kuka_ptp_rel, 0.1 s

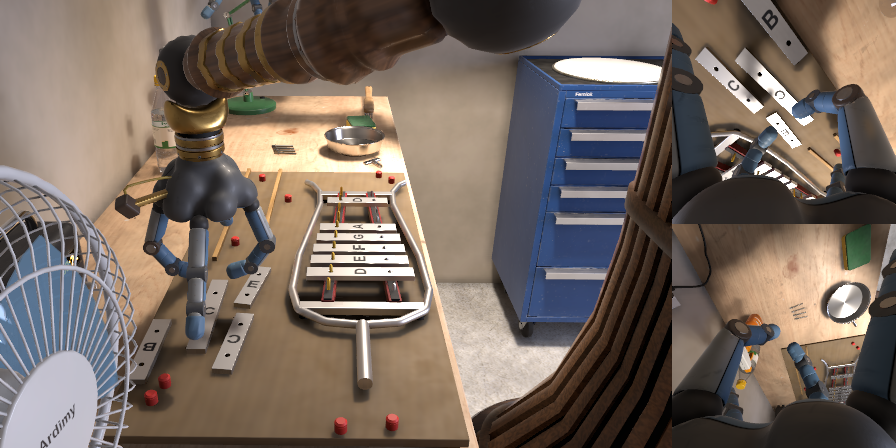R joints 64 81 -81 78 79 -96 -110, 728 -570 310, 0 0 -100, -54 84 0, 23, tips 0 -21 179, 146 0 158, 0 21 179, -144 0 159. L joints 42 73 -106 87 73 -73 -128, 713 221 66, 0 -1 -100, 100 5 0, 36, tips 0 28 163, 144 0 159, 0 -27 163, -146 0 158. Torso joints 525. Base. Camera 534 932 499, 1 -90 -44, -100 -1 0

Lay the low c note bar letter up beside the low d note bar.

L: PTP_REL {A1 -0.19, A2 -0.01, A3 -0.16, A4 -0.64, A5 -0.15, A6 0.09, A7 -1.03}
